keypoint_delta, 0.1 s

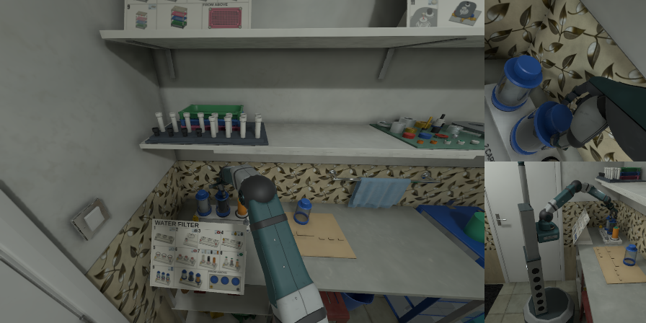R -123 643 736, 0 100 0, -34 0 94, 34, tips 8 13 125, 21 79 125, 7 45 70. Base. Camera 847, 0 50 86, 100 0 0

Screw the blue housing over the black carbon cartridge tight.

R500501500496500511504500489t482509499i517491500m500500500 B500500500
